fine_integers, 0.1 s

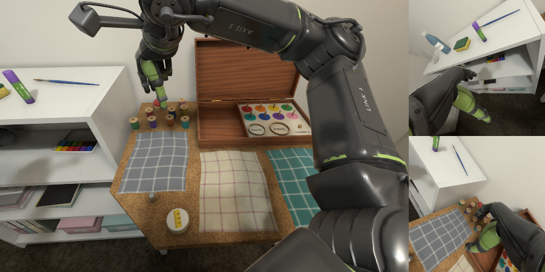R 466 -138 215, 0 0 -100, 100 -1 0, 72, tips 15 3 124, 24 88 125, 6 92 125, -10 40 66, -21 39 60. L 499 251 185, 0 0 -100, -100 0 0, 96, tips 15 12 123, 21 -106 124, 4 -106 125, -13 -107 122, -28 -104 102. Base. Head -31 43. Camera 92 -42 428, 62 -38 -68, -52 -85 0
46614,-13787,21453,-22295,-22098,70,7249,1504,258,12446,2394,8834,12530,582,9179,12537,-976,4011,6603,-2093,3856,5992,49918,25117,18504,22194,-22198,-2,9600,1508,1200,12309,2108,-10565,12424,400,-10618,12530,-1252,-10690,12154,-2812,-10438,10221,0,0,0,-5472,7525

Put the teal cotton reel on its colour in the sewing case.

48742,-16603,18951,-22434,-22042,-80,5086,1504,1458,12446,2394,7735,12530,582,7979,12537,-952,4030,6598,-2067,3857,5972,49909,25115,18506,22193,-22192,-5,9600,1508,1200,12309,2108,-10565,12424,400,-10618,12530,-1252,-10690,12154,-2812,-10438,10221,-6,-18,2,-5465,7527
